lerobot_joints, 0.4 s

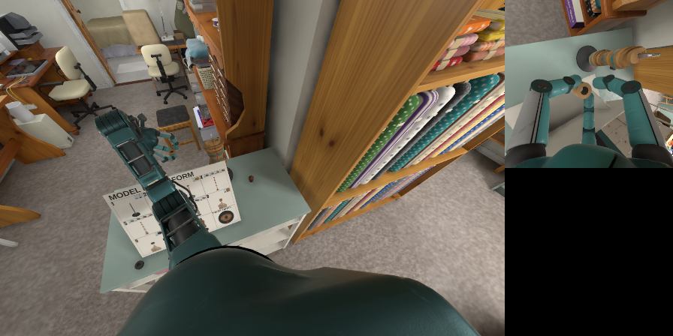R joints -17 53 82 -10 -100 135, 649 67 1060, 17 -54 -83, -71 -65 28, 23, tips 0 -22 152, 14 8 149, -19 11 151. Torso joints 655. Base. Head -24 52. Camera 99 -31 1543, 56 -25 -79, -41 -91 0
{"j1.pos": -16.7, "j2.pos": 52.6, "j3.pos": 82.5, "j4.pos": -9.5, "j5.pos": -100.3, "j6.pos": 134.8, "grip.pos": 16, "thumb_x.pos": 0.0, "thumb_y.pos": -22.2, "thumb_z.pos": 151.7, "index_x.pos": 13.6, "index_y.pos": 7.9, "index_z.pos": 149.3, "middle_x.pos": -18.7, "middle_y.pos": 10.8, "middle_z.pos": 151.4, "t1.pos": 655.1, "forward.pos": 0.0, "left.pos": 0.0, "turn_left.pos": 0.0, "pan.pos": -24.1, "tilt.pos": 52.1}

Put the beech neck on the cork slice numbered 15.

{"j1.pos": -8.6, "j2.pos": 54.2, "j3.pos": 89.8, "j4.pos": -13.4, "j5.pos": -107.6, "j6.pos": 132.2, "grip.pos": 6, "thumb_x.pos": 0.0, "thumb_y.pos": -18.6, "thumb_z.pos": 150.3, "index_x.pos": 14.2, "index_y.pos": 8.0, "index_z.pos": 149.3, "middle_x.pos": -14.3, "middle_y.pos": 8.3, "middle_z.pos": 149.4, "t1.pos": 655.1, "forward.pos": 0.0, "left.pos": 0.0, "turn_left.pos": 0.0, "pan.pos": -24.1, "tilt.pos": 52.1}
